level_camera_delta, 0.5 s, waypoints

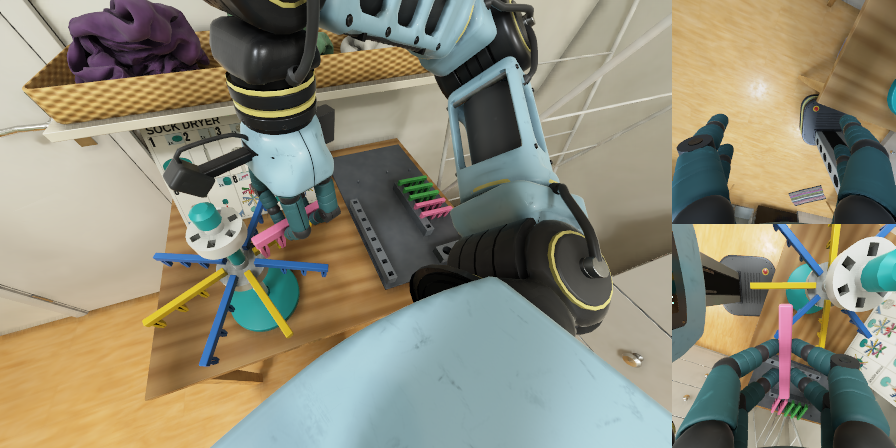R -47 224 171, -2 100 0, -66 -2 75, 6, tips 18 -10 130, 19 12 130, -19 11 131, -19 -11 130. L -483 335 -68, 0 100 0, 79 0 62, 112, tips 19 66 131, 19 -66 131, -19 -66 131, -19 66 131. Base. Head -38 54. Camera 572, 0 81 59, 100 0 0

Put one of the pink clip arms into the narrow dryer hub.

R438495470502434500494t500515493i500475486m500473485r500526486 L500500500 B500500500
